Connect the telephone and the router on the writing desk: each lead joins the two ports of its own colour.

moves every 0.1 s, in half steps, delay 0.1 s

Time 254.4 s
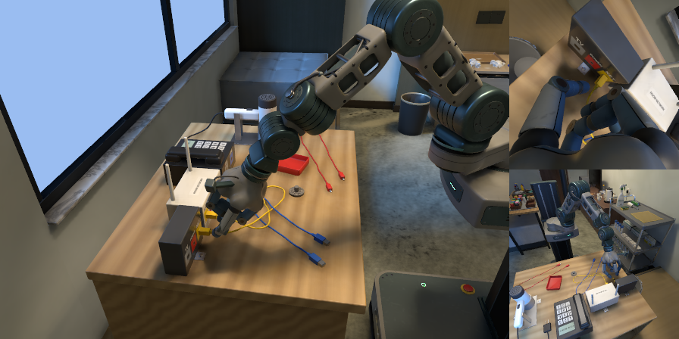C533 R479642418450587505510500599027t500476658i484500627m500522658r523500596e564540426

R532482505500464500500
R527494506500462500500
R524498507499462497500
R524500507499462497500
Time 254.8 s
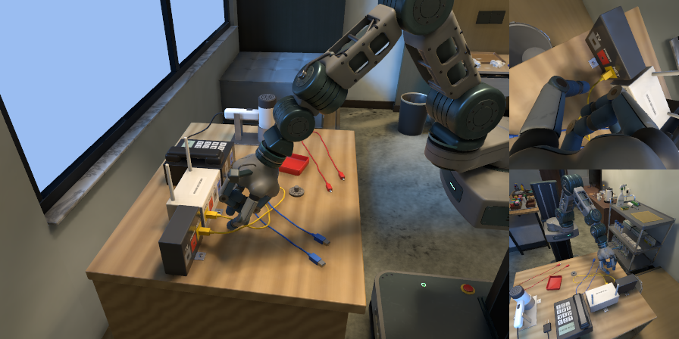C533 R486639418450586492484500599027t500476658i484500627m500522658r523500596e570533433

R522500506498462499500
R522502506500462500500
R521502508500460500500
R522502506498460499500
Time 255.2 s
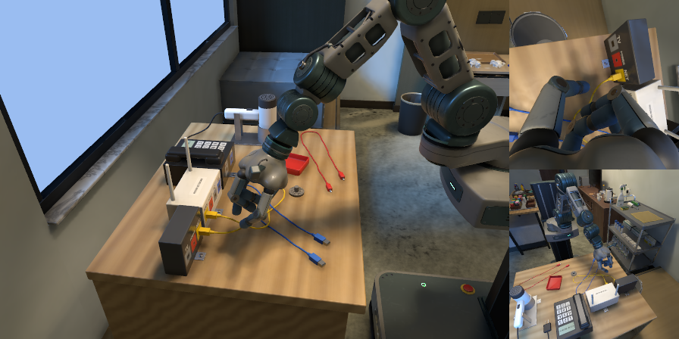C533 R491639419455587479457499590027t500476658i484500627m500522658r523500596e570531442

R521502508498462499500
R520502505500462500500
R520502505500462500500
R521502508499462497500
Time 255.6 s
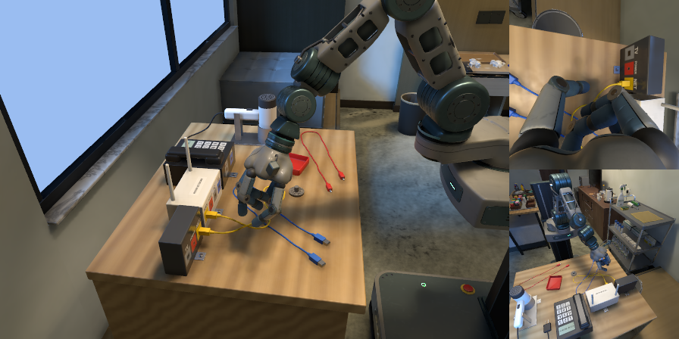C533 R496639420462587467433499575027t500476658i484500627m500522658r523500596e569531449

R521502508499462497500
R520502505500462500500
R520502505500462500500
R520500505498462499500
